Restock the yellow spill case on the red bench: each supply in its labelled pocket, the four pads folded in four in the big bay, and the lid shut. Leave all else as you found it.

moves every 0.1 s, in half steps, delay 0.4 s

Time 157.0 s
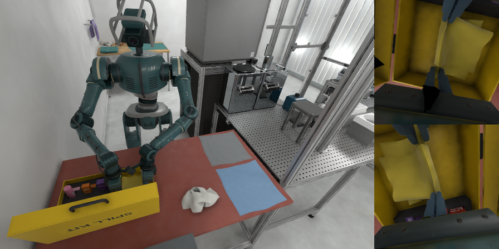C537 R427699369506600493529492405002e373636429 L456699379488598488471508595010e507630445

L502506496
R500502498
hold
hold
R502502496 L504502494
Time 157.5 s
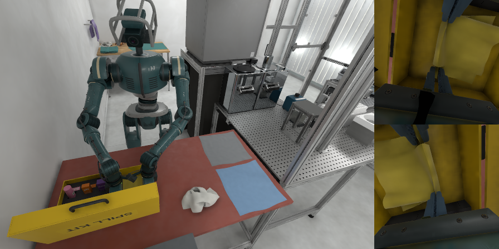C537 R428704366505600496529495404002e381635428 L457704376487599490471505595010e500630444

R503504490 L505506490
R505506486 L503506486
R505506486 L503506486
L501502492500500500500
hold
hold
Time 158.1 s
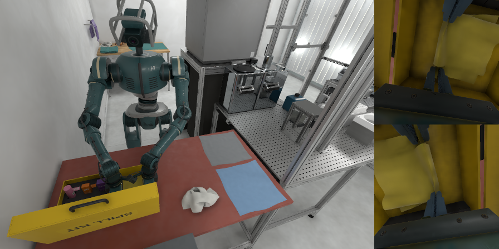C537 R428705365505600496529495404002e383634428 L457705375487599490471505595010e499630444

hold
R500502498500500500534 L502500500500500500526
hold
R500500500
hold
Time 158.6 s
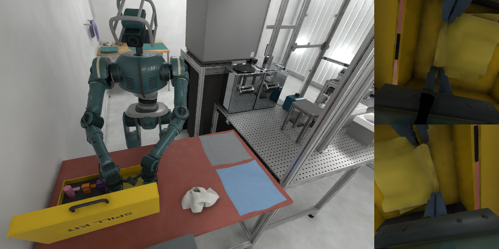C537 R429706363505600496529495404002e387633427 L457705373487599490471505595010e496630443

hold
hold
hold
hold
R500490498 L500490498
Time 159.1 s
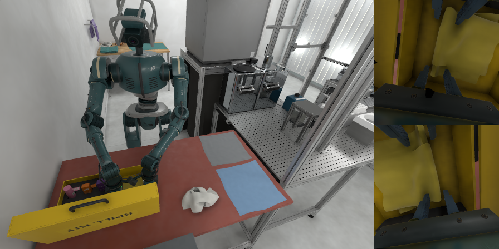C537 R429706363505600496529495404036e387633427 L458705373487599490471505595036e496630443

R502478498498500500500 L500478496498500500500
R502462496496500498500 L502458496496500498500e530482494
R502450496494500498500 L504444496494500496500e540476493
R498440498492500497500 L502432500490500497500
R498438504490498495500 L501432508488500497500
R495438508488500495500 L503432516486500495500
R495440514486500495500 L506436522486500495500
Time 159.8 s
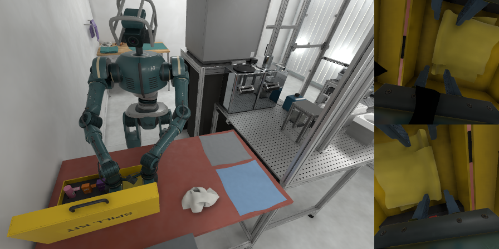C537 R429702363505600494529493404036e384633427 L458701372487599489471507595036e499628443

R494446525488500497500 L513448535488500497500
R495454537492500497500 L520460547494500498500
R498458544 L526466554496500498500
R498464548496500498500 L528468554
R498468550e465496509 L528470554498500500500e556486524
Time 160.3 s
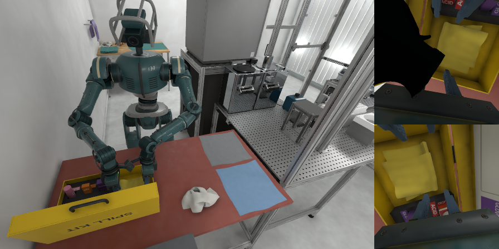C537 R428685364509598484529482406036e371632427 L459683375491597477471519594036e513623443

R498470548498500500500 L526472550498500500500
R499476536498500498500 L519480539498500498500
R500486524 L512488525
R499494512500500500500 L505494512
hold
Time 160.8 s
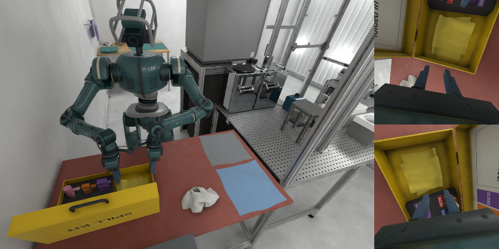C537 R427674375511597478528476407036e360632430 L465674388492596472471524593036e529620449

R500500500
hold
hold
hold
B500502501
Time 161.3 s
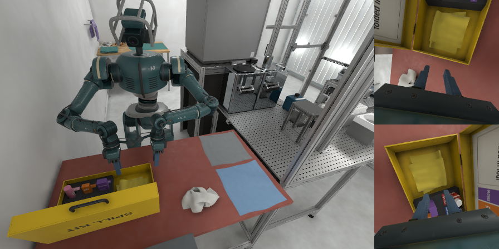C537 R427671381511597476528474408036e356632431 L468670394493595471471526592036e535619451

B500506503
B501513507
L502500502 B501519510
B501525513
B501530515
B501533517
B501535519
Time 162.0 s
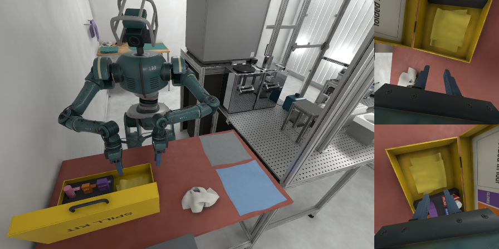C537 R430670381511597477529474408036e360632430 L471670395493596471471526592036e538619452

B501535519
B502535518
B502533517
B501529516
B501524513
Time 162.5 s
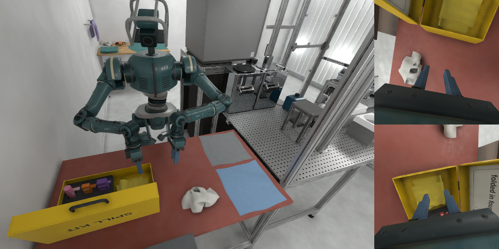C537 R454670383512597477534474410036e380632428 L494670400495596471465525590036e557619461

B501519510
B501512506
B500506503
hold
hold
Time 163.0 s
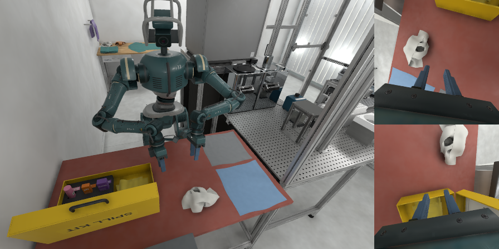C537 R478670387514597478540474412036e402632427 L518670406496596471460525588036e576619470

hold
hold
R504502500498502500500 L506502498500496502500
R508504497496504498500 L510504497500492502500
R516508497494506496500 L518508495500486504500
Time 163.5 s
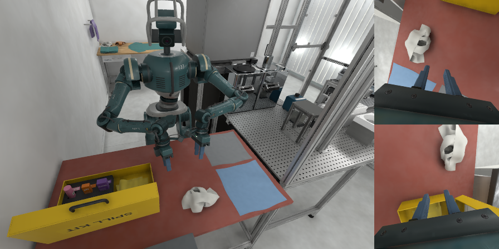C537 R483670388514597478540474412036e407632427 L522670407497596471459525588036e580619472

R520512496490508497500 L525510492500482506500
R524514494488512497500 L533512489501478508500
R528516494486514497497 L539514489501474510500
R532518493484514495500 L539516489501470510500
R532518493484514495500 L541516489501470510500
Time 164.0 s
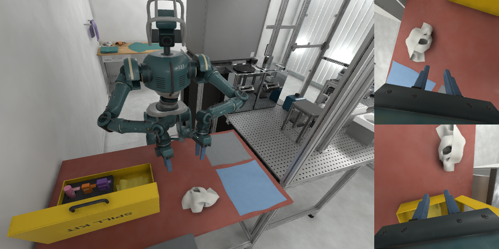C537 R485671387515596475538471412036e407633427 L524671406497596471454525585036e581619473

R530516494486514495500 L541514487501472510500
R530516494484514495500 L541516487501470510500
R530518494484514495500 L541516487501470508500
R530518494484516495500 L539516489501470508500
R529516492484516495500 L539516489501472510500
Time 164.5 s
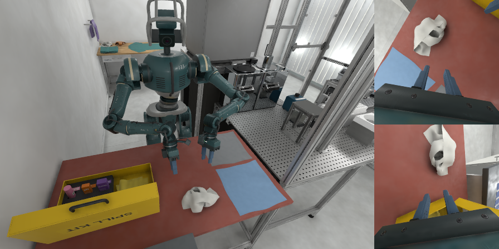C537 R492676386514591461526459413033e413636428 L534675403496595471433519572036e583622477

R530516494486514495500 L539516489499472510500
R530516494486514495500 L541516487499470510500
R528516494484514495497 L541516487501470510500
R530516494484514495500 L541514487501470510500
R530516494486514495500 L539514489501472508500
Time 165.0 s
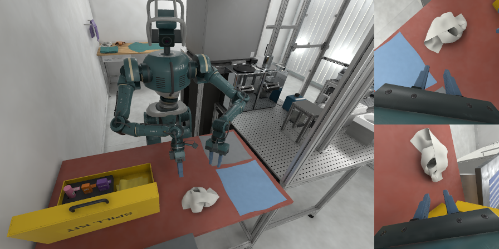C537 R500680384511584447512446417033e421640431 L544679400496595471415512551036e585624480

R526514496486512497500 L535514489501476508500
R520512496488510497500 L527512492500480506500
R514508497492508499500 L520508494500484504500
R510506497496506498500 L514504495500490504500
hold
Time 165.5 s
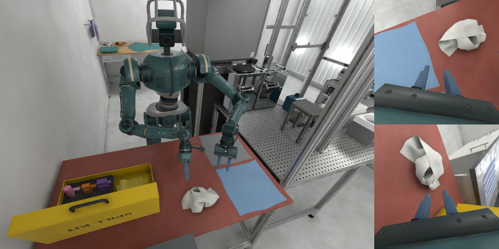C537 R507685382506575435500435424030e430643434 L555683397496595470404504526036e586626482

R500502500498500500500 L502502500500498500500
L500500500
R500500500
hold
R500504496 L500500500
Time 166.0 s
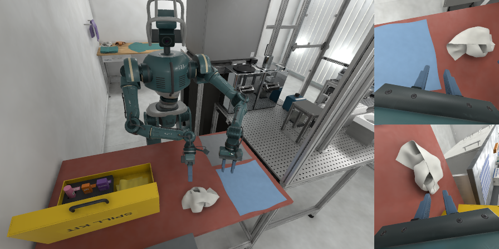C537 R511687381503571430494430429030e436645436 L560685395495595470401500514036e586627483

R498508494
R495516490
R495522486500500500497
R493524483
R495524482
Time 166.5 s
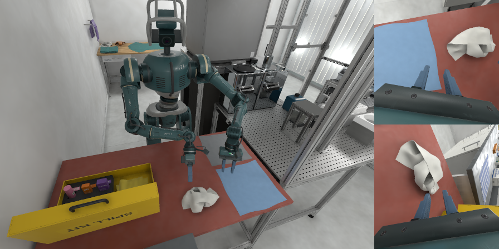C537 R511687381503570429494429430030e436645436 L560685395496595470401500514036e586627483

R495524482
R497524482
R500522480
R500522480
R500520478
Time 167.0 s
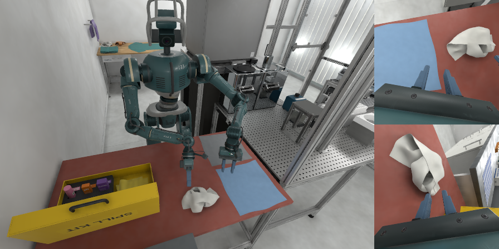C537 R509692377503570429494429430027e436645436 L560685395496595470401500514036e586627483

R500518480
R501514484
R501510490
R500506494
hold
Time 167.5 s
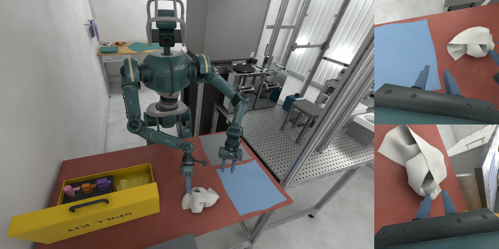C537 R509699372502570429494429430027e438645437 L560685395496595470401500514036e586627483

hold
hold
R500494502 L496502498500500500497
R500490506 L494506495
R499486510 L489508493500500500497e493498491
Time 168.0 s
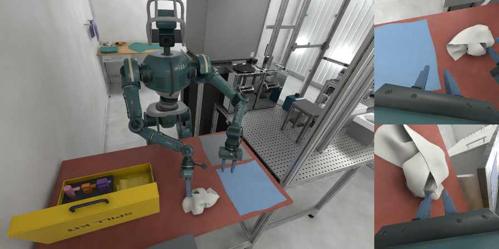C537 R509701369503570429494429430027e440645437 L560685395496595470401500514036e586627483

R499482512 L487508491e493498491
R499476516 L485508491500496500500e489500489
R500470520 L485510491500490500500
R496468522 L487510491500486500500
R494470523502498500500 L487508491500482502500
R490474523508494497500e469494486 L487506491502480502500
